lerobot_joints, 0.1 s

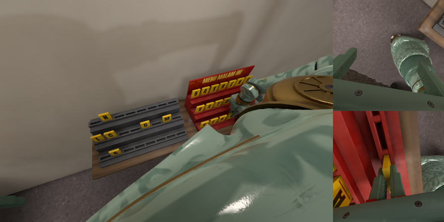R joints 75 102 -127 101 -110 42 -78, 158 -574 864, -1 0 -100, -94 33 1, 8. L joints 113 79 -119 135 114 -96 84, 312 328 1070, 0 0 -100, 0 -100 0, 110. Torso joints 434. Base. Head -38 56. Camera 93 -44 1459, 44 -34 -83, -61 -79 0
{"right_j1.pos": 75.1, "right_j2.pos": 101.8, "right_j3.pos": -127.3, "right_j4.pos": 101.0, "right_j5.pos": -110.4, "right_j6.pos": 41.6, "right_j7.pos": -78.4, "right_grip.pos": 7, "left_j1.pos": 112.9, "left_j2.pos": 79.2, "left_j3.pos": -119.5, "left_j4.pos": 134.6, "left_j5.pos": 114.3, "left_j6.pos": -96.0, "left_j7.pos": 84.0, "left_grip.pos": 100, "t1.pos": 433.8, "forward.pos": 0.0, "left.pos": 0.0, "turn_left.pos": 0.0, "pan.pos": -37.9, "tilt.pos": 55.9}

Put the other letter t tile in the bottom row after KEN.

{"right_j1.pos": 74.1, "right_j2.pos": 99.9, "right_j3.pos": -128.5, "right_j4.pos": 99.6, "right_j5.pos": -109.3, "right_j6.pos": 38.9, "right_j7.pos": -77.1, "right_grip.pos": 0, "left_j1.pos": 112.5, "left_j2.pos": 79.1, "left_j3.pos": -119.6, "left_j4.pos": 134.5, "left_j5.pos": 113.7, "left_j6.pos": -95.5, "left_j7.pos": 83.9, "left_grip.pos": 100, "t1.pos": 436.3, "forward.pos": 0.1, "left.pos": -0.1, "turn_left.pos": 0.0, "pan.pos": -37.9, "tilt.pos": 55.9}
